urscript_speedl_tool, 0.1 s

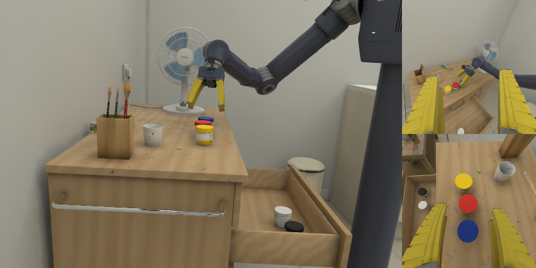R 25 175 1115, -13 79 -60, -98 0 22, 88. L 287 -188 931, -73 25 63, 57 -29 77, 110. Camera 1060, 1 24 97, 100 -5 0

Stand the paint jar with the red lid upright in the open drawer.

speedl(in_tool([-0.014, -0.006, 0.098, 0.00, 0.00, 0.00]), a=5) # right
rq_move(51) # right
speedl(in_tool([0.000, 0.000, 0.000, 0.00, 0.00, 0.00]), a=5) # left
rq_move(0) # left
